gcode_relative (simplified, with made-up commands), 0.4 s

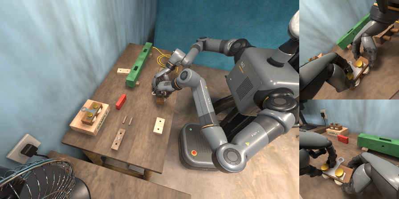R 529 -55 29, -13 56 -82, 99 2 -15, 43, tips 16 17 123, 26 76 125, 6 76 124, -14 43 56. L 519 20 56, -1 -1 -100, -95 32 1, 21, tips 17 -28 124, 25 -65 125, 6 -66 125, -13 -40 66. Base. Camera 608 555 674, -1 -62 -78, -100 -6 6

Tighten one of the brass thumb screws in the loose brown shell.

T1 G91 G1 X0.0 Y0.0 Z0.0 A0.0 B0.0 C0.0 S28.3
T2 G91 G1 X-0.5 Y0.3 Z0.2 A0.1 B0.0 C-22.3 S1.7
T2 M100 (thumb) 1.1 -7.4 -2.7
T2 M100 (index) 0.0 4.3 -2.0
T2 M100 (middle) 0.0 3.0 -1.9
T2 M100 (ring) 0.1 0.5 -1.6
